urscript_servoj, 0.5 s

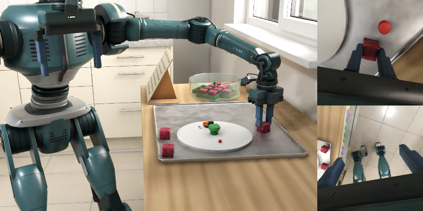R joints 119 25 -98 84 -64 98 -121, 471 -95 327, 0 0 -100, 0 -100 0, 110. L joints 82 70 -100 64 -84 74 -17, 456 568 38, 0 -1 -100, 17 98 -1, 29. Torso joints 373. Base. Camera 1234 -374 492, -79 52 -31, 56 83 -2
servoj([2.0815, 0.4303, -1.7046, 1.4670, -1.1186, 1.7023, -2.1062]) # right
rq_move(0) # right
servoj([1.4380, 1.2272, -1.7396, 1.1119, -1.4681, 1.2856, -0.3017]) # left
rq_move(188) # left
set_torso([0.373])
set_base([0.000, 0.000, 0.0000])

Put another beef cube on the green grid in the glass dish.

servoj([2.0839, 0.4290, -1.7033, 1.4641, -1.1169, 1.7053, -2.1068]) # right
servoj([1.6460, 1.3124, -1.7835, 1.2173, -1.4976, 1.4441, -0.2682]) # left
rq_move(189) # left
set_torso([0.371])
